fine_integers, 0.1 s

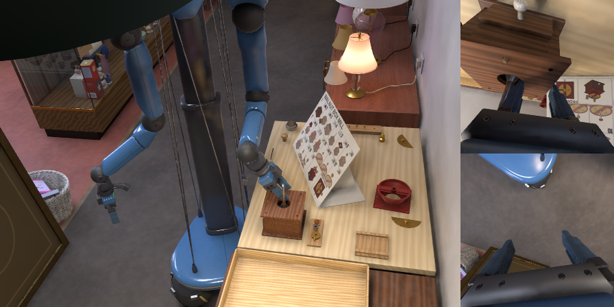R 132 -449 726, 0 0 -100, 98 22 0, 94. L 373 264 916, 20 56 -81, -94 33 -1, 49. Base. Camera 1626 31 2111, -79 3 -61, 12 99 -10
13160,-44894,72609,19595,24522,-35,9400,37334,26447,91632,-14999,21022,4816,4865,0,0,0

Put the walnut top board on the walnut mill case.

13169,-44896,72606,19596,24523,-36,9400,37332,26447,91236,-14993,21018,4792,3919,-16,-3,1
